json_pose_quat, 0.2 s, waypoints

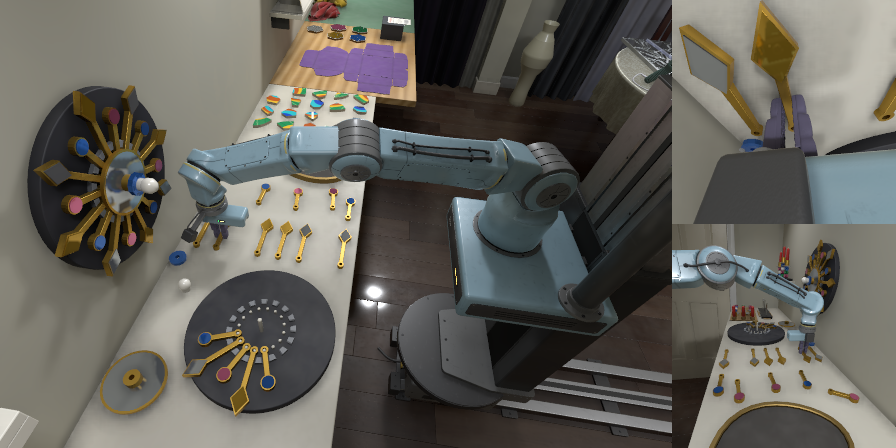R 768 98 814, 0 1 -100, -100 0 0, 9. Base. Camera 435 662 1514, 5 -68 -73, -99 -14 6
{"arm": {"position": [0.768, 0.098, 0.814], "rotation": [0.004, -0.709, 0.705, 0.002], "gripper": 0.009}, "base": [0.000, 0.000, 0.000]}

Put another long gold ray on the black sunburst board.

{"arm": {"position": [0.768, 0.098, 0.821], "gripper": 0.000}}
